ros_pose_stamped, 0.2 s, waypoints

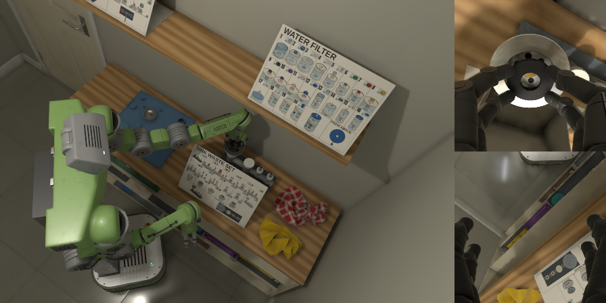R 363 -140 202, 1 0 -100, 0 100 0, 126, tips 18 -74 147, 18 74 147, -18 74 147, -18 -74 147. L 675 270 194, 0 0 -100, 94 -35 0, 35, tips 18 25 146, 18 -26 146, -18 -27 147, -18 27 147. Base. Camera 274 -549 1775, 19 43 -88, 97 -20 12
right_pose: {position: {x: 0.3628, y: -0.1405, z: 0.2016}, orientation: {x: 0.000, y: 1.000, z: 0.000, w: 0.003}}
right_gripper: {position: 0.1261}
right_thumb: {thumb_x: 0.0184, thumb_y: -0.0738, thumb_z: 0.1467}
right_index: {index_x: 0.0184, index_y: 0.0737, index_z: 0.1467}
right_middle: {middle_x: -0.0184, middle_y: 0.0737, middle_z: 0.1467}
right_ring: {ring_x: -0.0184, ring_y: -0.0737, ring_z: 0.1467}
left_pose: {position: {x: 0.6746, y: 0.2701, z: 0.1945}, orientation: {x: -0.823, y: -0.568, z: -0.001, w: 0.002}}
left_gripper: {position: 0.0350}
left_thumb: {thumb_x: 0.0184, thumb_y: 0.0245, thumb_z: 0.1463}
left_index: {index_x: 0.0184, index_y: -0.0265, index_z: 0.1465}
left_middle: {middle_x: -0.0184, middle_y: -0.0268, middle_z: 0.1467}
left_ring: {ring_x: -0.0184, ring_y: 0.0267, ring_z: 0.1468}
base: {forward: 0.0000, left: 0.0000, turn_left: 0.000}

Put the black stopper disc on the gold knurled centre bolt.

right_pose: {position: {x: 0.3630, y: -0.1407, z: 0.2015}, orientation: {x: 0.000, y: 1.000, z: 0.000, w: 0.002}}
right_index: {index_x: 0.0184, index_y: 0.0736, index_z: 0.1467}
right_middle: {middle_x: -0.0184, middle_y: 0.0736, middle_z: 0.1467}
left_pose: {position: {x: 0.6745, y: 0.2703, z: 0.1882}, orientation: {x: -0.823, y: -0.568, z: -0.001, w: 0.002}}
left_gripper: {position: 0.0200}
left_thumb: {thumb_x: 0.0183, thumb_y: 0.0210, thumb_z: 0.1459}
left_index: {index_x: 0.0184, index_y: -0.0207, index_z: 0.1450}
left_middle: {middle_x: -0.0184, middle_y: -0.0210, middle_z: 0.1453}
left_ring: {ring_x: -0.0184, ring_y: 0.0198, ring_z: 0.1453}
base: {forward: -0.0001, left: 0.0001, turn_left: 0.000}
